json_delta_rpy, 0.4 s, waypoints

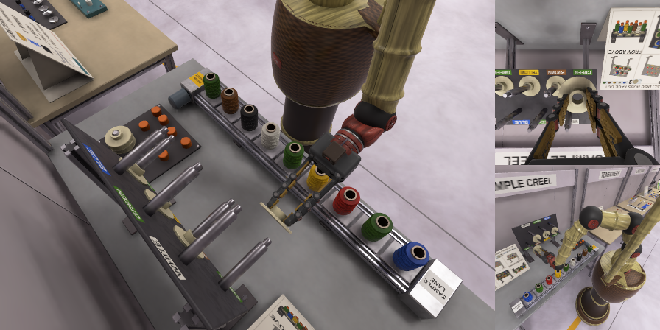R 472 550 271, 91 30 -27, -32 95 -4, 36. Base. Camera 617 723 820, -19 -47 -86, -91 41 -2

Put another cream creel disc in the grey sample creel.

{"arm": {"position": {"x": -1.2, "y": 25.4, "z": 7.9}, "rotation": {"roll": 3.0, "pitch": -2.3, "yaw": -1.0}, "grip": 0.17}, "base": {"forward": 0.0, "left": -0.1, "turn_left": 0.0}}
